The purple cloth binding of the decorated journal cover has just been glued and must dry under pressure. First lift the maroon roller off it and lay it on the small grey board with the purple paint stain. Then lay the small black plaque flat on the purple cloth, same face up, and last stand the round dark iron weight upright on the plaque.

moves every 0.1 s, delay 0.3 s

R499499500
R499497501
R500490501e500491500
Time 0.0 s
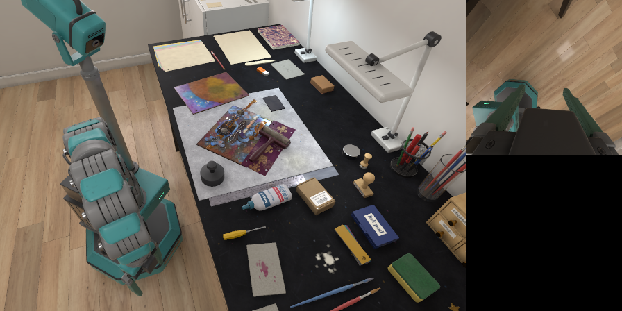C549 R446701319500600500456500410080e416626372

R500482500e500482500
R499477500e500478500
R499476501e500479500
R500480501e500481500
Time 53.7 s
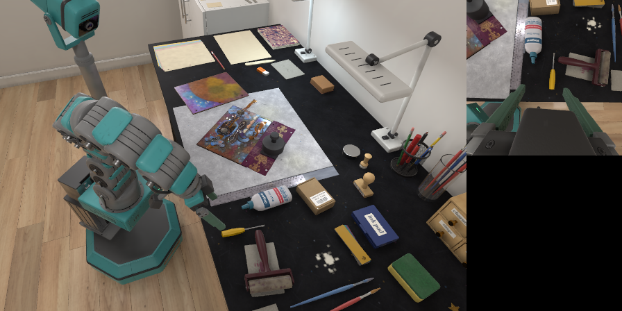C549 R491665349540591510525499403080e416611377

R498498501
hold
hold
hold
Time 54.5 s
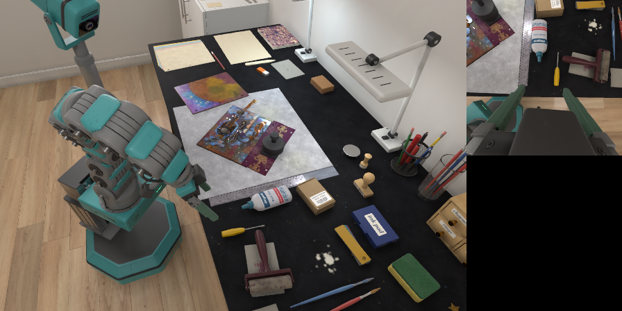C549 R488661352539591510525500403080e412609379

hold
hold
hold
hold
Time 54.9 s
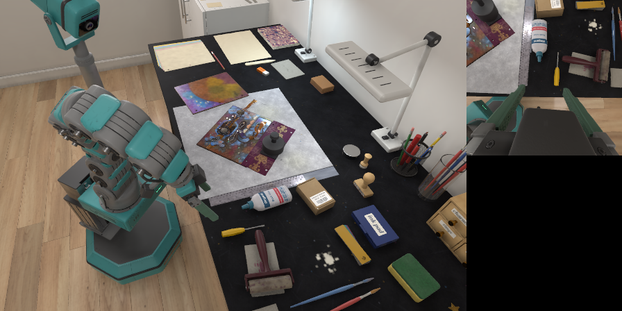C549 R488661352539591510525500403080e412609379

done
